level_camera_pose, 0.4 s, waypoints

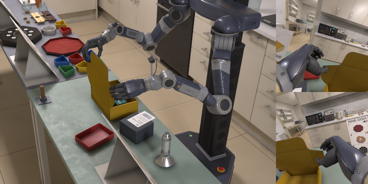R -216 900 1791, -3 57 -82, -96 -26 -14, 37, tips 15 21 124, 21 72 125, 4 74 125, -13 75 121, -27 77 110. L -78 898 1467, -78 50 39, 57 29 77, 40, tips 15 -19 124, 21 -74 126, 4 -75 125, -12 -75 122, -28 -77 109. Base. Camera 1118, 1 53 85, 100 -2 0
R446725698497557418404474486037t500500500i500500500m500500500r500500500l500500500 L481724617422550539557529577040t500500500i500500500m500500500r500500500l500500500 B500500500

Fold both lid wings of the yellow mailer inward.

R438724698489550414405470495039t500499500i500501500 Lr500499500
